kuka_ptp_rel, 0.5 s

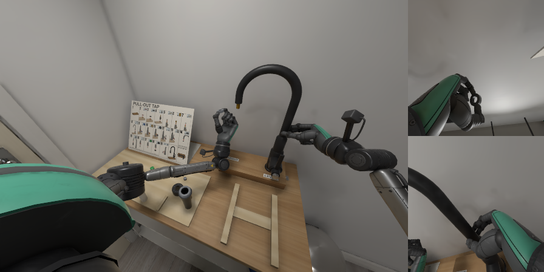R joints 44 19 -32 92 46 -43 66, 628 23 1034, 15 90 -40, 99 -16 2, 19, tips 23 31 123, 23 66 125, 6 64 124, -10 43 56, -22 42 51. L joints 43 40 -61 84 -93 -75 -27, 583 277 1099, 8 30 95, -99 10 5, 13, tips 17 -27 107, 17 -66 108, 7 -45 63, -10 -42 56, -22 -41 51. Torso joints 270. Base. Head 32 31. Camera 119 48 1340, 67 46 -59, 53 -84 -5

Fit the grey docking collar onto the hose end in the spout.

R: GRIP(4.0)
L: PTP_REL {A1 5.11, A2 -5.02, A3 -4.76, A4 -9.43, A5 -11.28, A6 1.34, A7 -3.10}
L: GRIP(0.0)
